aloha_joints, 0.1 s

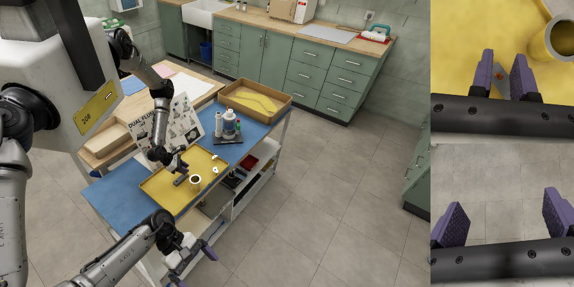R joints 56 57 -99 121 -2 -84 -69, 472 -312 324, 75 -34 -57, -41 -91 0, 94. L joints 9 41 -88 99 -35 -75 -62, 247 228 75, 68 20 -71, 28 -96 0, 24. Torso joints 611. Base. Camera 552 -516 1012, -14 71 -69, 98 19 0
[0.156, 0.711, -1.539, 1.734, -0.606, -1.301, -1.078, 0.26, 0.979, 0.988, -1.730, 2.104, -0.037, -1.461, -1.205, 1.00, 0.611, 0.000, 0.000, 0.000]

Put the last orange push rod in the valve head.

[0.156, 0.708, -1.539, 1.727, -0.607, -1.297, -1.075, 0.26, 0.979, 0.989, -1.731, 2.104, -0.037, -1.461, -1.205, 1.00, 0.611, 0.000, 0.000, 0.000]
